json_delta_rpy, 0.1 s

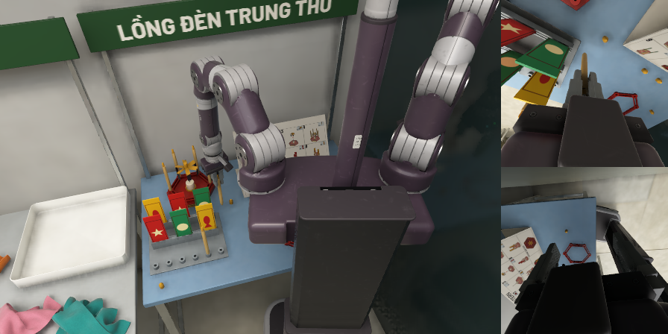R 260 -311 383, 0 0 -100, -93 -38 0, 94. L 336 368 182, -2 -1 -100, 53 -84 0, 13. Base. Camera -590 164 1140, 72 6 -69, 4 -100 -5

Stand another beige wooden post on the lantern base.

{"left": {"position": {"x": 14.3, "y": 18.3, "z": -3.9}, "rotation": {"roll": 0.0, "pitch": -0.2, "yaw": 1.5}, "grip": 0.00}}
